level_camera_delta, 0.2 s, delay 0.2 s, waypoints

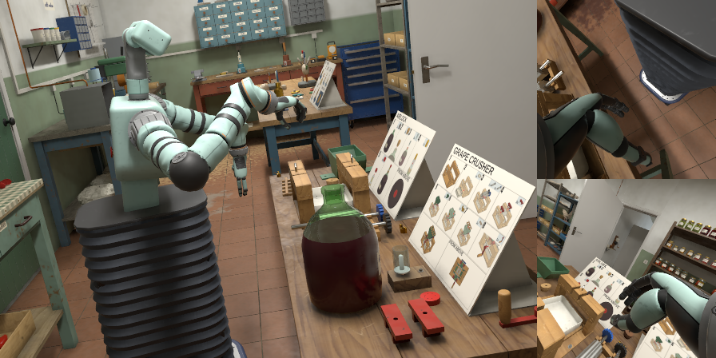R 29 287 1555, 20 86 47, 88 -37 31, 26, tips 13 20 105, 20 59 105, 5 58 106. L -183 533 1859, -16 79 60, -21 -62 76, 72, tips 13 3 105, 20 -81 106, 6 -81 106. Base. Camera 1409, -4 27 96, 99 15 0

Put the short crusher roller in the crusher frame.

R499500499501500500501t500500500i500500500 L500500500500500500499t500500500i500500500m500500500 B529379456
